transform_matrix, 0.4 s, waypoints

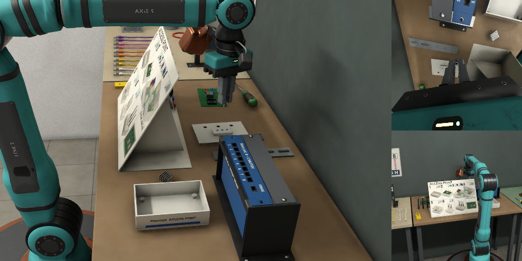R 429 277 200, 0 1 -100, -42 -91 -1, 10. Base. Camera 847 -574 660, -43 74 -51, 85 53 5
matrix: 0.907 -0.422 -0.005 0.429 -0.422 -0.907 0.009 0.277 -0.008 -0.007 -1.000 0.200; gripper: 0.010
base: 0.000 0.000 0.000

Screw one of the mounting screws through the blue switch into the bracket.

matrix: 0.929 -0.370 0.000 0.488 -0.370 -0.929 0.005 0.217 -0.001 -0.005 -1.000 0.182; gripper: 0.000
